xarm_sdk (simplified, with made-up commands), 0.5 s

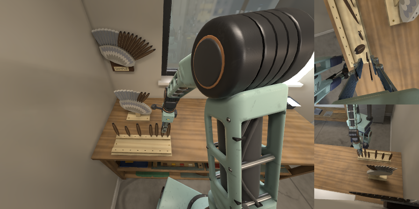R 356 280 149, -4 8 -100, 92 38 0, 30. Base. Head 24 45. Camera -6 168 737, 65 29 -71, 41 -91 0
arm.set_servo_cartesian([356.3, 280.0, 148.6, -179.9, -5.0, 112.3])
arm.set_gripper_position(185)
base.move(0.0, 0.0, 0.0)
head.move(23.9, 44.9)

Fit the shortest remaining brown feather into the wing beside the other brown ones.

arm.set_servo_cartesian([355.7, 281.5, 148.6, -179.9, -5.0, 112.4])
arm.set_gripper_position(6)
base.move(-0.1, 0.2, 0.0)
